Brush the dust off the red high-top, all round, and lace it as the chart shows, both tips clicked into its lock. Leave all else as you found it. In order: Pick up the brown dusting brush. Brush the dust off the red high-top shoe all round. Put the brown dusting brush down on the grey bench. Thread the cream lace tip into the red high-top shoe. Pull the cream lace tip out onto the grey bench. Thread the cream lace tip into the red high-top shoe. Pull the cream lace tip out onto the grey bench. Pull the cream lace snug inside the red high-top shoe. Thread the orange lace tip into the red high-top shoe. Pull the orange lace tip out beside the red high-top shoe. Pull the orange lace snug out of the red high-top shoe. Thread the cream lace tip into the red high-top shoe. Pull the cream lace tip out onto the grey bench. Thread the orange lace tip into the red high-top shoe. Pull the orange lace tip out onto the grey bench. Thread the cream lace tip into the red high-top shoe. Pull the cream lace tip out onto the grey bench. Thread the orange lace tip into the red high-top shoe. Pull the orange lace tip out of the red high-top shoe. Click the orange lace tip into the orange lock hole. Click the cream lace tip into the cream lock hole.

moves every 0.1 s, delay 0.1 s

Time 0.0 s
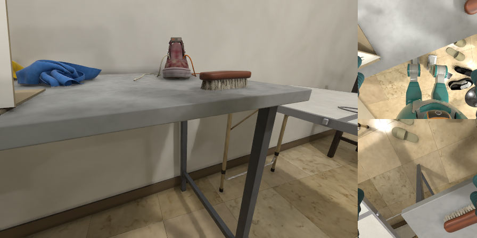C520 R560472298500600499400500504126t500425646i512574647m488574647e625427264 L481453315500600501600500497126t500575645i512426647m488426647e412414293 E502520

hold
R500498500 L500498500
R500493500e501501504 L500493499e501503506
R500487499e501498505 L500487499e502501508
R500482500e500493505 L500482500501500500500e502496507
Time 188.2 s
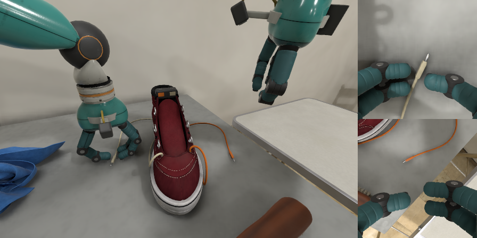C530 R538524316496599517535486593014t500484630i512515631m488515630e611476286 L464562320501600499408500460014t500516629i512485631m488485631e418470273 E488530

L500500499
L500501500m500500499
hold
hold
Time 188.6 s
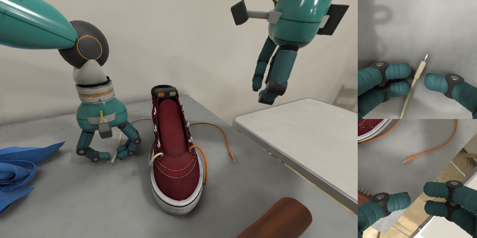C530 R538524316496599517535486593014t500484630i512515631m488515630e611476286 L464562320501600499408500460014t500516629i512485631m488485631e417470272 E488530

hold
Lt500495500i500505500m500505500
hold
Li500505500
Lt500497500i500505500m500505500
Lt500497500i500505500m500505500
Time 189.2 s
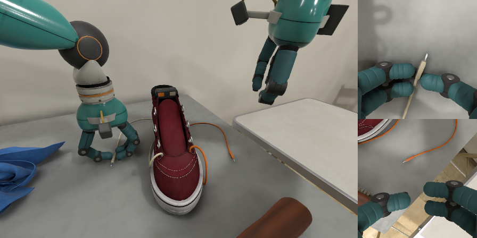C530 R538524316496599517535486593014t500484630i512515631m488515630e611476286 L464562320501600499408500460006t500512629i512489631m488489630e417470272 E488530

L500501500t500497500i500505500m500505500
Lt500496500i500505500m500505500
Lt500501500i500500499m500505500
Li500500499m500505500
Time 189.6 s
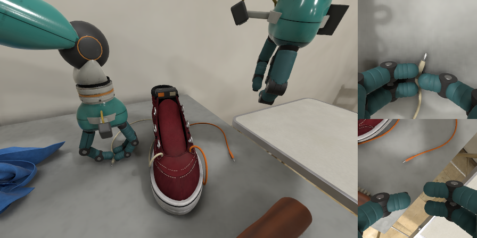C530 R538524316496599517535486593014t500484630i512515631m488515630e611476286 L464562320501600499408500460000t500510630i512493631m488494631e417470272 E488530

Lt500499499i500502499m500500499
Lt500496499i500504499m500501499
Lt500495498
Li500505498m500502499
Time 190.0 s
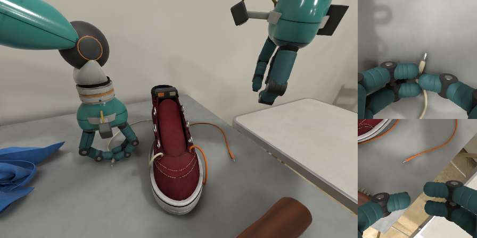C530 R538524316496599517535486593014t500484630i512515631m488515630e611476286 L464562320501600499408500460000t500510630i512493631m488497630e417470272 E488530

Lt500495497
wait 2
L500497498
L500494496
L501488494
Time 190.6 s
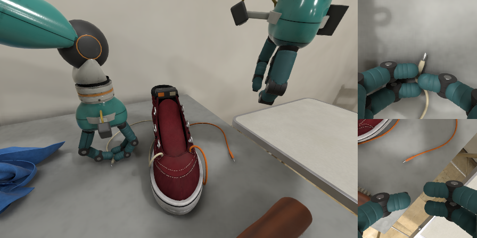C530 R538524316496599517535486593014t500484630i512515631m488515630e611476286 L464561320501600499408500460000t500509630i512493631m488497630e417470272 E488530

L502484490501499501500
L504484484501495501500
L504486478500492501500
L505488473500491501500
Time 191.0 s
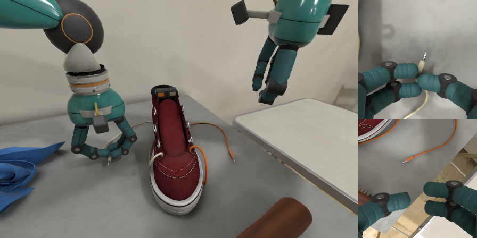C530 R538524316496599517535486593014t500484630i512515631m488515630e611476286 L465556316500600501409500457000t500509630i512493631m488498630e414465271 E488530

L506488472501490502500e494483497
L506489471501489502500e496483497
L507488471500489502500
L506488470500489501500
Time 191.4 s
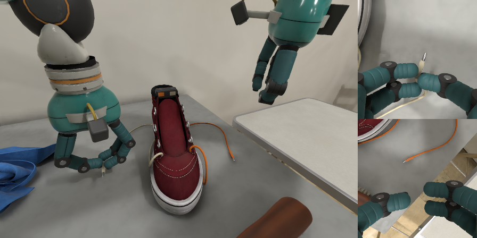C530 R538524316496599517535486593014t500484630i512515631m488515630e611476286 L468550302497600502418499443000t500509630i512493631m488498630e411458270 E488530

L506489471501489501500
L506489471501490502500
L506489473501490502500
L505492478500492501500
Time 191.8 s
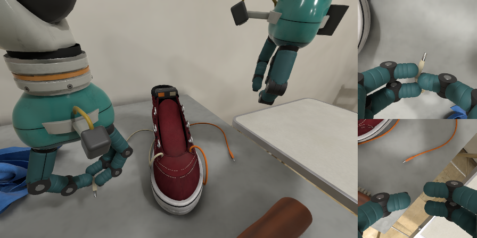C530 R538524316496599517535486593014t500484630i512515631m488515630e611476286 L470546291495600503427498432000t500509630i512493631m488498630e410453268 E488530

L503494485500494500500
L501497493500497500500
L500499498
hold
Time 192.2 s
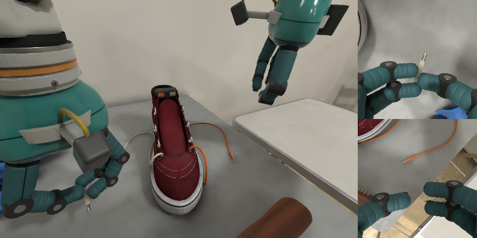C530 R538524316496599517535486593014t500484630i512515631m488515630e611476286 L471543284494600503433499426000t500509630i512493631m488498630e410451268 E488530

hold
L504498502501491501500e507496503
L508494505503481502500
L513489509506468504500
L517485512508458504500
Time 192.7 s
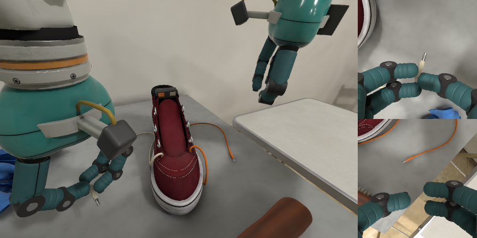C530 R538524316496599517535486593014t500484630i512515631m488515630e611476286 L474541286492600505448500414000t500509630i512493631m488498630e412450269 E488530

L519484513510453504500e529490510
L519485514511452503500e532489509
L521490515511456502500
L523494516511460502500
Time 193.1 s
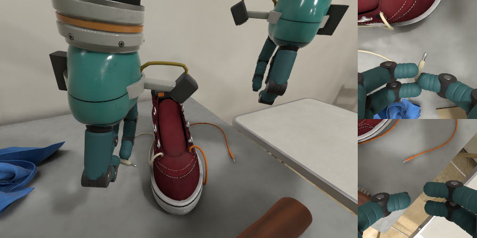C530 R538524316496599517535486593014t500484630i512515631m488515630e611476286 L481535291482598510513512402000t500509630i512493632m488498630e424446273 E488530

L524500517511465502500
L525504518511469501500
L526506518510471500500
L524506517510473500500e534507503
